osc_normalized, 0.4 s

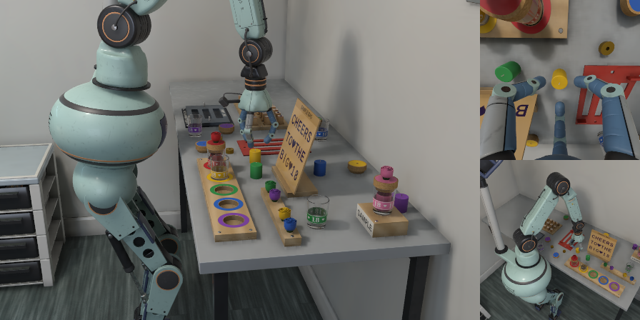R 328 -146 72, 1 0 -100, 50 87 0, 52, tips 0 -34 146, 29 17 147, -29 17 147. Base. Camera 41 -1600 594, 15 92 -37, 99 -16 1

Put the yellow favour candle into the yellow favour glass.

[0.004, -0.005, -0.032, 0.000, 0.000, 0.000, 0.27, 0.000, 0.000, 0.000, 0.000, 0.000, 0.000, 0.000, 0.000, 0.000, 0.000, 0.000, 0.000]
